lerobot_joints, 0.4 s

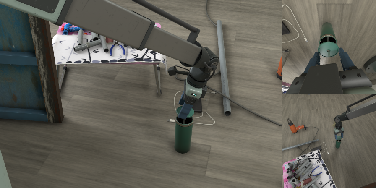R joints -43 53 250 245 13 -65 41, 572 554 198, -28 3 -96, -8 -100 0, 62. Camera 436 -572 1141, -1 79 -62, 100 1 0
{"j1.pos": -43.3, "j2.pos": 53.4, "j3.pos": 250.4, "j4.pos": 245.0, "j5.pos": 13.3, "j6.pos": -64.9, "j7.pos": 41.2, "grip.pos": 66}

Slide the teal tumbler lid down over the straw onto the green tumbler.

{"j1.pos": -42.7, "j2.pos": 52.4, "j3.pos": 260.6, "j4.pos": 255.2, "j5.pos": 15.0, "j6.pos": -65.7, "j7.pos": 39.7, "grip.pos": 61}
